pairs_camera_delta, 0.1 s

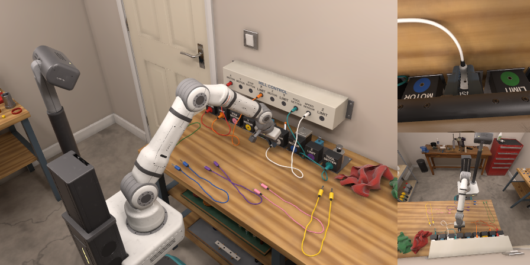R 337 51 1706, 35 57 74, -69 -37 62, 11. Base. Camera 1110, -9 -80 -59

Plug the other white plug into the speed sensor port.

position x=+5 y=-3 z=+4 rotation rx=-0.4 ry=-0.6 rz=+0.0 grip=-11 | base forward=+0 left=+0 turn_left=+0.0
